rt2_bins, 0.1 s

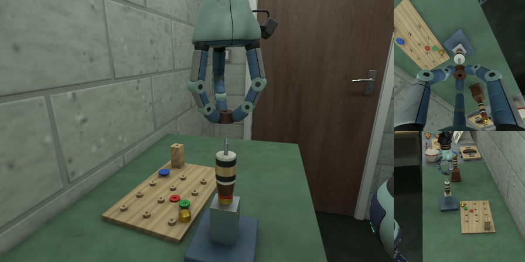R 299 333 1112, -1 -1 -100, -65 76 0, 22, tips 0 -18 147, 17 10 147, -16 10 147. Base. Camera 133 633 1190, 56 -77 -30, -82 -58 -2

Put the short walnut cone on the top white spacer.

0 128 127 124 128 128 128 243 128 128 128 128 128 128 128 128 128 128 128 128
